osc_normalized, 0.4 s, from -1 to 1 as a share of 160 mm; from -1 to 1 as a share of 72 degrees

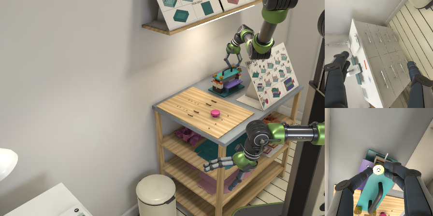R 64 -794 136, -5 3 -100, -88 47 5, 24, tips 0 -21 145, 12 19 147, -12 19 146. L 416 191 139, 76 -7 -64, -64 6 -76, 126, tips 0 75 145, 12 -74 147, -12 -74 147. Base. Camera 677 1037 996, -6 -85 -52, -99 10 -6

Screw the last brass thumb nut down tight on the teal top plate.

[-0.001, 0.007, -0.004, -0.001, -0.001, 0.661, 0.57, 0.000, -0.008, -0.003, 0.000, 0.010, -0.001, 0.000, 0.012, 0.000, 0.000, 0.000, 0.000, 0.000, 0.000, 0.000, -1.00, 0.000, 0.000, 0.000, 0.000, 0.000, 0.000, 0.000, 0.000, 0.000, 0.000, 0.000, 0.000]
